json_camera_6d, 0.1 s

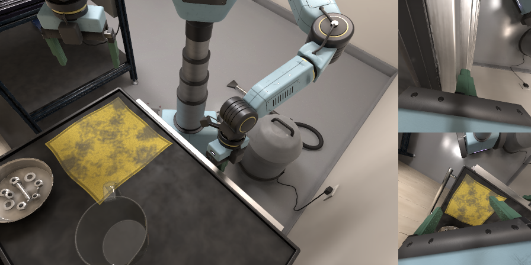R -256 -169 557, -9 54 84, 100 3 9, 110. L 63 108 709, -15 71 69, 78 -35 53, 0. Camera 735, 9 -54 -84
{"right": {"position": [-0.256, -0.169, 0.557], "rotation": [-0.023, -0.843, 0.538, 0.996, 0.030, 0.090], "gripper": 0.110}, "left": {"position": [0.063, 0.108, 0.709], "rotation": [-0.613, -0.610, 0.502, 0.776, -0.346, 0.527], "gripper": 0.000}}

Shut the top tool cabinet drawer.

{"right": {"position": [-0.256, -0.166, 0.565], "rotation": [-0.068, -0.834, 0.548, 0.994, -0.011, 0.107], "gripper": 0.101}, "left": {"position": [0.067, 0.095, 0.702], "rotation": [-0.612, -0.608, 0.506, 0.778, -0.350, 0.521], "gripper": 0.000}}
